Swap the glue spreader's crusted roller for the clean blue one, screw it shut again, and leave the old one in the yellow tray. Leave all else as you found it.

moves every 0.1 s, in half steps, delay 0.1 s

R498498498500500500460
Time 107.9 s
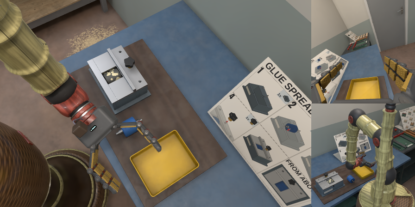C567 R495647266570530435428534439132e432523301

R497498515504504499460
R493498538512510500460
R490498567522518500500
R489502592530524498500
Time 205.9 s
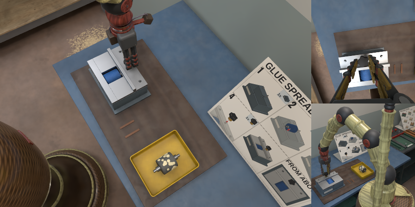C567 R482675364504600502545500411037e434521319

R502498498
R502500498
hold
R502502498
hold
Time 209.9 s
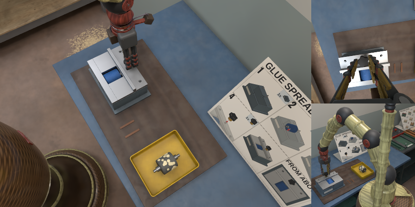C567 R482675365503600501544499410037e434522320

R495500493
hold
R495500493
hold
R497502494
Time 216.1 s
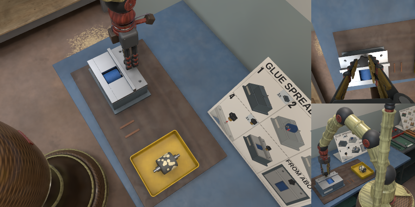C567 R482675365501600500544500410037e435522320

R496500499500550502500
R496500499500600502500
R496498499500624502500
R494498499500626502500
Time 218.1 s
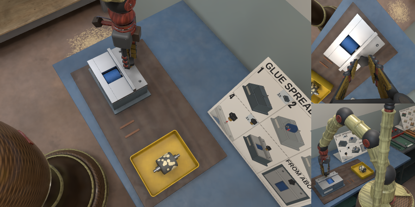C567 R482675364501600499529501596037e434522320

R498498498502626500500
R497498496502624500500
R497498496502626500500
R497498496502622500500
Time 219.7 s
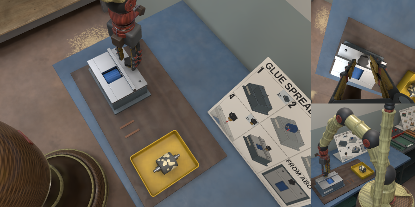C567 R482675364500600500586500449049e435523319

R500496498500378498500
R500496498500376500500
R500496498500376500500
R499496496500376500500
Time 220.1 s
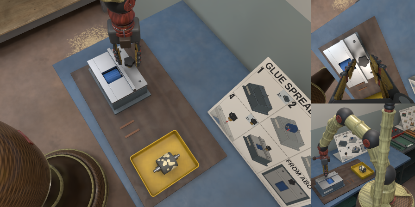C567 R482675364500600500597500523049e434523319

R499496496500376500500
R500496498500376500500
R500498498500376500500
R500496498500376498500
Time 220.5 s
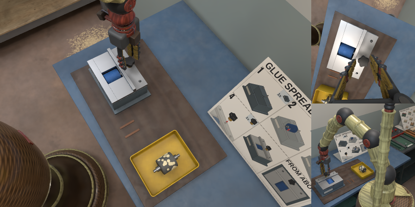C567 R482675364500600500543500590049e434523319

R500496498500376498500
R500496498500378500500
R500498498500378500500
R502498498500376500500
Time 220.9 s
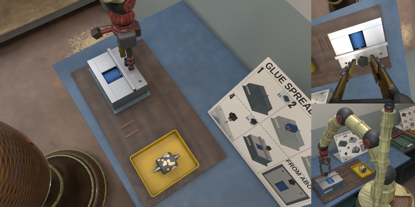C567 R482675364500600500458500591049e434522319

R500496498500376498500
R500496498500376498500
R498496498500376500500
R500498498500376500500
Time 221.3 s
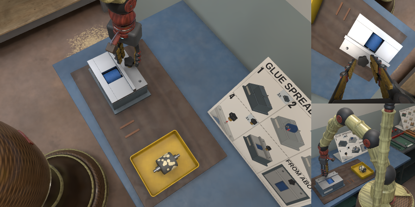C567 R482675364500600501403500525049e434523319

R500498498500376500500
R500496498500376498500
R500496498500376498500
R500496498500376498500
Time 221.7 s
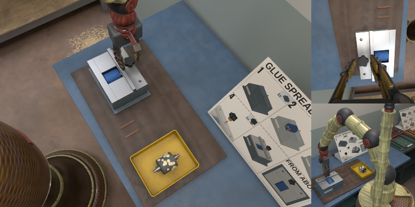C567 R482675364499600500419500441049e435523319

R499498496500376500500
R500496498500380500500
R500496498500398500500
R500496498500418500476
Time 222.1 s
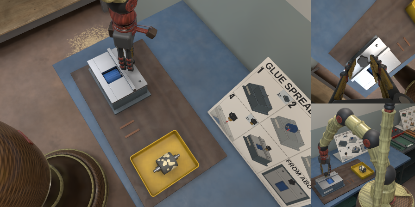C567 R482675364499600500494500400049e435523319

R500498498500444500500
R500498498500466500500
R498496498500484500500
hold
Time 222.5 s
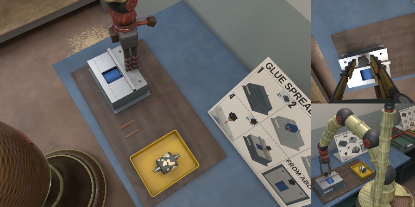C567 R483675364499600499537500407046e435523319

hold
R499496496
hold
hold
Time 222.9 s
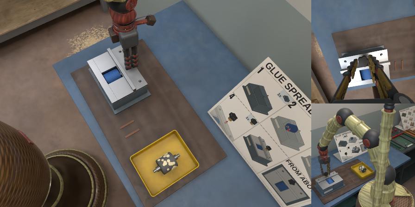C567 R482675365499600499540500408037e434523319

R499496496500550500500
R499496496500598500500
R499496496500622500500
R499496496500624500500
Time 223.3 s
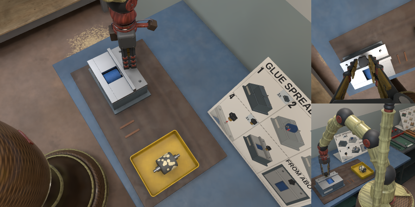C567 R482675365499600499508500400037e434523319

R499496496500626500500
R499496496500626500500
R499498496500624500500
R497498496500624500500
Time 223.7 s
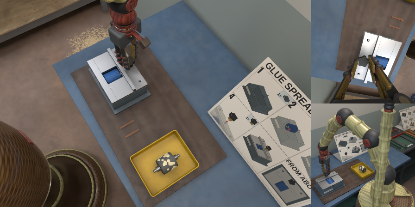C567 R483675364499600500427499431037e434523319

R498498498502624500500
R498498498502624500500
R498498498502624500500
R498498498500624500500
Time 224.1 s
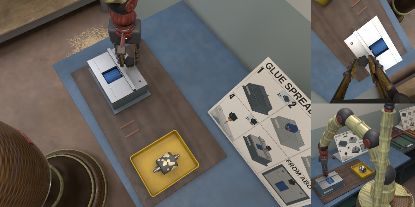C567 R483675364500600500401500513037e434523319

R498498498500624500500
R498498498502626500500
R500498498502626500500
R500498498502624500500
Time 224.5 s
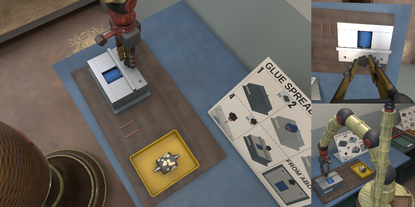C567 R482675364500600500447500585037e434523319

R500498498502624500500
R500498498502624500500
R500498498502624500500
R500498498502624500500
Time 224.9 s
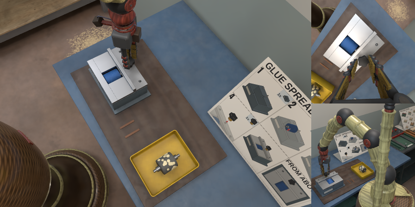C567 R482676364500600500533500595037e434523319

R500498498502624500500
R500498498502624500500
R500498498502626500500
R500498498502622500500
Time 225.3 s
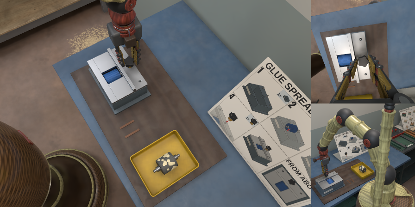C567 R482676364500600499594500535037e434524319

R500498498502604500500
R500498498502582500512
R500498498500556500500
R500498498500534500500
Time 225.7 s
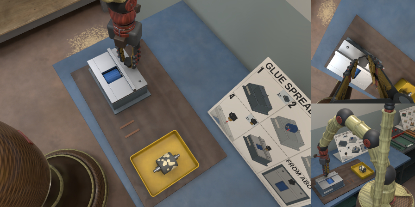C567 R482676364500600499592500462037e434524319

R500498498502516500500
hold
hold
R499496496
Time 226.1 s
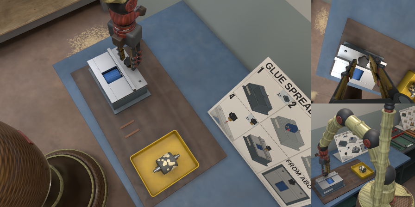C567 R482676365500600500585500447049e434524319

hold
hold
hold
R500496498500452498500
R500496498500402498500
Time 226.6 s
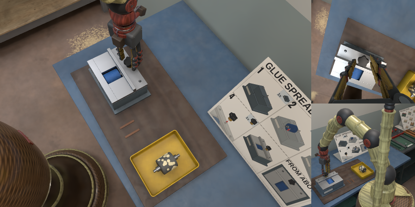C567 R482676364500600500586500450049e434524319

R498496498500378500500
R498498498498376500500
R500498498500376500500
R500496498500376500500
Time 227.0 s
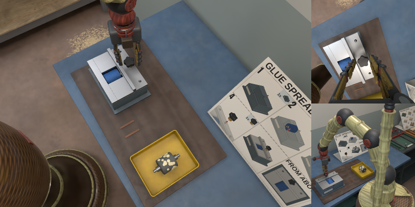C567 R482676365500600499595500532049e434524319

R499496496500376500500
R499496496500376498500
R500498498500378500500
R500496498500378500500
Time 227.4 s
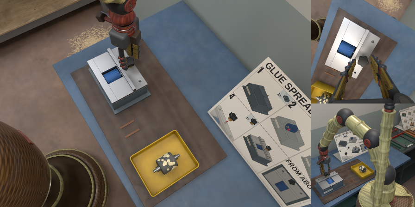C567 R482676364501600500535500594049e434523319

R500496498500376500500
R500496498500376500500
R500496498500376500500
R500498498500376498500
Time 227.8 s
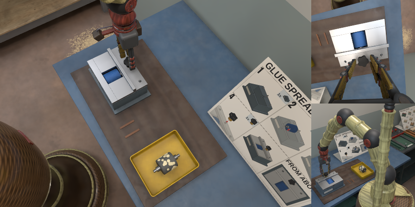C567 R482676365500600500450500587049e434524319

R499498496500376498500
R497496496500376500500
R500496498500376500500
R500496498500376500500
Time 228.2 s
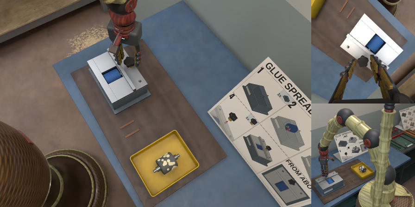C567 R482676364499600500401499516049e434524319

R500498498500376498500
R500496498500376498500
R500496498500376500500
R500496498500378500500
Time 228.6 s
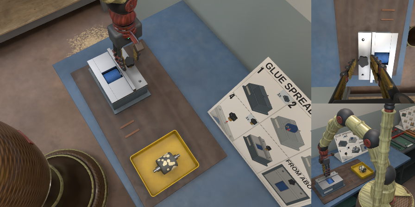C567 R482676364500600500425500433049e434524319

R500496498500378500500
R498496498500380500500
R500496498500396500500
R500498498500418500476
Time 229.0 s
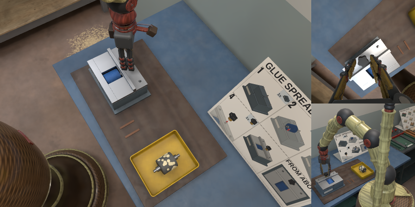C567 R482675364499600499502499400049e434524319

R500498498500444500500
R498496498502466500500
R500496498502484500500
hold
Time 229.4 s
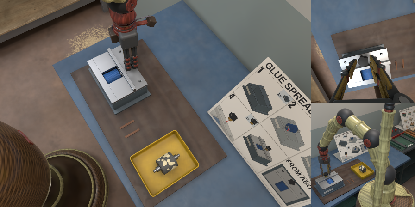C567 R482676364500600500537500407042e434524319

hold
hold
hold
R500496498500550500500
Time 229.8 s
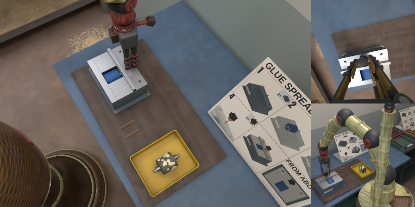C567 R482676364500600500538500407037e434524319

R500496498500598500500
R500498498500622500500
R499498496500624500500
R499498496500624500500
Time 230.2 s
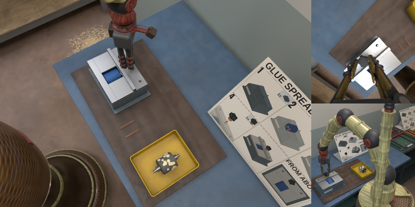C567 R482676365500600500473500404037e434524319

R499498496500624502500
R499498496500624502500
R499498496500624500500
R499498496500624500500
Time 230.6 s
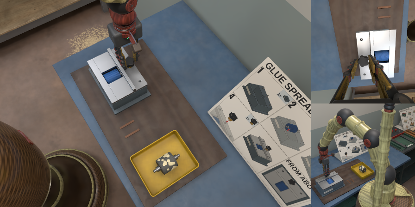C567 R482676365500600500413500450037e434524319

R499498496502624502500
R497498496502624500500
R498498498500624500500
R498498498500624502500
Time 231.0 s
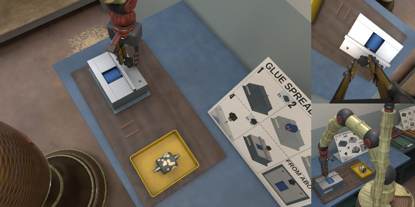C567 R483676364500600500411500545037e434524318

R498498498502624502500
R498498498502624500500
R498498498502624500500
R498498498502624502500
